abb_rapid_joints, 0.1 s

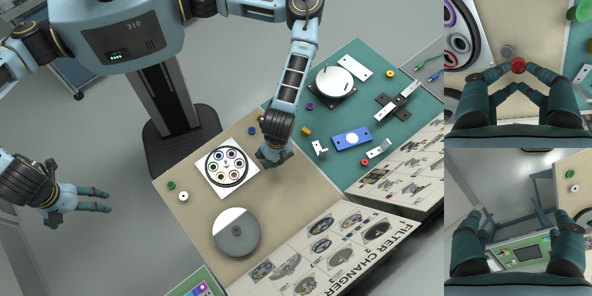R joints 109 41 -96 83 -77 98 132, 528 -214 234, 0 0 -100, 0 100 0, 112, tips 19 -66 131, 19 66 131, -19 66 131, -19 -66 131. L joints 95 61 -107 99 -90 77 137, 482 306 52, 0 0 -100, -17 98 0, 20, tips 19 19 130, 19 -18 131, -19 -6 127, -19 6 127. Torso joints 702. Base. Camera 827 139 995, -41 3 -91, 28 96 -10
T_ROB_R: MoveAbsJ [108.7,41.3,-96.0,83.3,-76.9,97.9,132.2], vmax, fine, tool0;
T_ROB_R: g_MoveTo 111.7;
T_ROB_R: Set_thumb [18.6,-65.9,131.2];
T_ROB_R: Set_index [18.6,65.7,131.2];
T_ROB_R: Set_middle [-18.6,65.7,131.2];
T_ROB_R: Set_ring [-18.6,-65.7,131.2];
T_ROB_L: MoveAbsJ [94.6,61.0,-106.9,98.8,-89.9,77.0,137.4], vmax, fine, tool0;
T_ROB_L: g_MoveTo 20.1;
T_ROB_L: Set_thumb [18.9,18.6,130.3];
T_ROB_L: Set_index [18.6,-17.7,130.7];
T_ROB_L: Set_middle [-18.6,-6.5,126.9];
T_ROB_L: Set_ring [-18.6,6.5,126.9];
Set_torso [702.4];
Set_base [0.0,0.0,0.0];

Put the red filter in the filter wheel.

T_ROB_R: MoveAbsJ [108.7,41.3,-96.0,83.4,-76.8,97.9,132.3], vmax, fine, tool0;
T_ROB_L: MoveAbsJ [93.9,52.2,-105.1,97.7,-89.2,77.5,145.1], vmax, fine, tool0;
T_ROB_L: g_MoveTo 5.2;
T_ROB_L: Set_thumb [18.9,9.4,127.0];
T_ROB_L: Set_index [18.6,-1.4,124.6];
T_ROB_L: Set_middle [-18.6,-2.4,125.2];
T_ROB_L: Set_ring [-18.6,2.4,125.1];
Set_base [-0.1,0.1,0.0];
